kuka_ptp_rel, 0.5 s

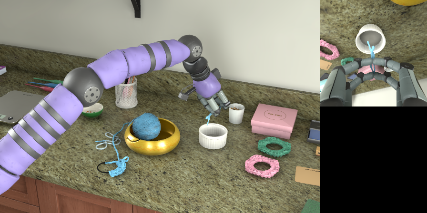R joints 35 48 4 43 -6 62 -79, 677 -421 114, 36 -29 -89, 66 75 3, 0, tips 18 -8 131, 18 6 131, -18 7 131, -18 -7 131. Torso joints 449. Camera -583 -729 790, 82 33 -46, 37 -93 0

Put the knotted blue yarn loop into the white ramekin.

PTP_REL {A1 0.44, A2 -0.60, A3 -0.52, A4 9.42, A5 -0.17, A6 -9.14, A7 1.70}
GRIP(0.4)
